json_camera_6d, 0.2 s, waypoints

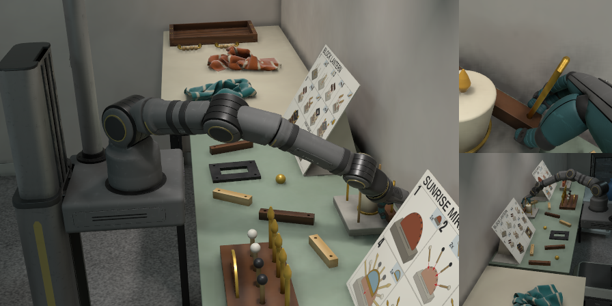R 393 148 1558, 3 68 73, 99 -9 5, 30, tips 13 18 104, 18 61 105, 3 61 105. Base. Camera 836, -3 -91 -42
{"arm": {"position": [0.393, 0.148, 1.558], "rotation": [-0.101, -0.725, 0.681, 0.995, -0.092, 0.049], "gripper": 0.030, "thumb": [0.013, 0.018, 0.104], "index": [0.018, 0.061, 0.105], "middle": [0.003, 0.061, 0.105]}, "base": [0.000, 0.000, 0.000]}

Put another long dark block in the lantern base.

{"arm": {"position": [0.392, 0.134, 1.551], "rotation": [-0.101, -0.725, 0.681, 0.994, -0.093, 0.049], "gripper": 0.030, "thumb": [0.013, 0.017, 0.104], "index": [0.018, 0.061, 0.105], "middle": [0.003, 0.061, 0.105]}, "base": [0.000, 0.000, 0.000]}
